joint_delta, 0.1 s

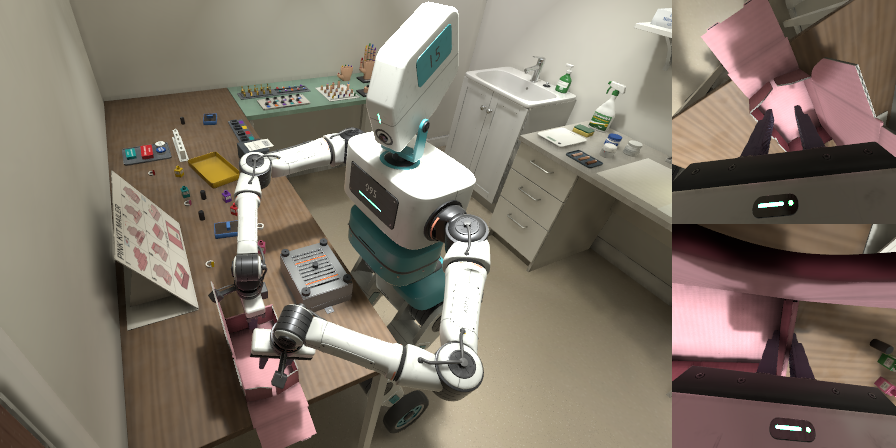R joints 89 6 -107 73 -89 82 -105, 487 -37 21, -1 -15 -99, -12 -98 15, 16. L joints 73 46 -72 96 -91 80 -70, 503 156 99, 6 -33 -94, 88 -42 21, 39. Torso joints 308. Base. Camera 675 640 953, -43 -64 -64, -85 52 5

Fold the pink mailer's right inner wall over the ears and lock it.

R492483488482499510503492 L480519514520510465412495 B500500500
